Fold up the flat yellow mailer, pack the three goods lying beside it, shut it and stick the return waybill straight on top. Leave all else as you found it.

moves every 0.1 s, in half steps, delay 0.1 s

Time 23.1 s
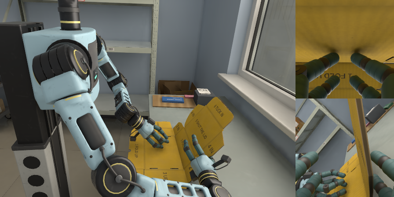C524 R550617401498491600567574508069t518457631i519542632m481543631r481457631e483591336 L522635435577564500499500600014t518515631i519485631m481485631r481515631e461591508

Lt502501500
R503502500
hold
L500516503t502500500
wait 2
R506504461500504506500 L500502503
R513506417499510511500 L498490501t502499500
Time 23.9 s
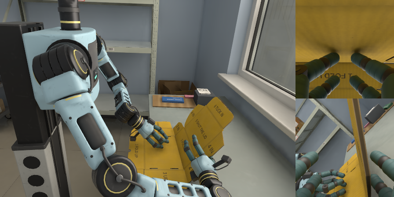C524 R550617401498491600567574508069t518457631i519542632m481543631r481457631e483590336 L522635435577564500500500600014t518516631i519485631m481485631r481515631e461591508

R518510381499514517500 L493480498500504500500
R518510375498516510500 L486474491500514497500i500499500
R523510392492514478500 L474480483500526497500t499500500i500502499
R530514418483512441500 L467492478500538497500
R534516451475510410500 L462502475499544496500i500502499
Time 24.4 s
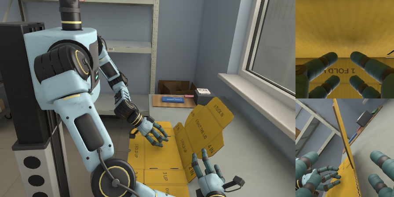C524 R555619380507493599564577501069t518457631i519542632m481543631r481457631e483588330 L520631433577563495506500600016t520515631i519483632m481485631r481515631e461590510

R536516474470508396500 L462508475499546496500t499500500
R533516490469506389500 L467512478499540496500
R532516494468506387500 L473514481500532497500
R531516496467506386500e507496499 L482520489499520498500
R533516498467506386500 L490522495
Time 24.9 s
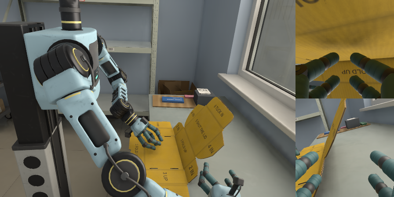C524 R562623373512505599598515487069t518457631i519542632m481543631r481457631e489584332 L513633428574561473535500594014t519515631i519485631m481485631r481515631e460586517

R531516496467506386500 L496526498
R528516502470506393500 L497524500
R519512531478500423500 L497524503501500502500
R510506566489494460500 L498524504
R502500591495488486500 Lt501499500
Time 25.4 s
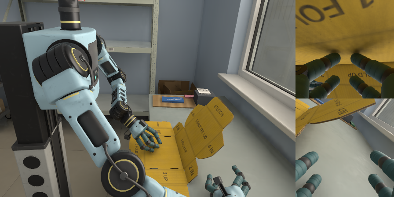C524 R568626373523512596579439489069t518457631i519542632m481543631r481457631e489585333 L513635426574560469539500592013t518515631i519487630m481485631r481515631e459586517

R497498600500486497500
R497496600500486500500 Li500497502
R495494597499484498500
R481486585497476484500 Lt502499500
R466478567495466470500e512496511 Li500497503
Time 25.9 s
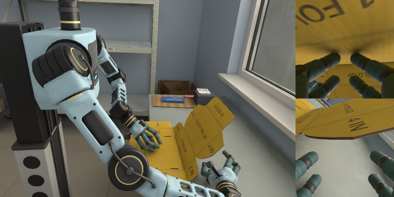C524 R568626393515513598575434497069t518457631i519542632m481543631r481457631e491587341 L513635426573560469539500592012t518515631i519487630m481485631r481515631e459586517

R449470545493456453500
R437466531491450444500 Lt502498500i500496503
R432466522490448443500
R429470522485450447500
R427480526471458461500t501500499 Lt503498500i500495503
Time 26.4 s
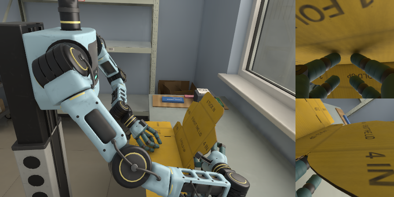C524 R558621403490518598548415520069t518457631i519542632m481543631r481457631e491587341 L513635426573560468539500592012t518515631i519487630m481485631r481515631e459586517

R428492533454468471500
R432504544429476477500 Li500495503
R438512551410480475500t500498500
R447518557400484473500 Li500494503
R455524558394488470500 Lt503498499
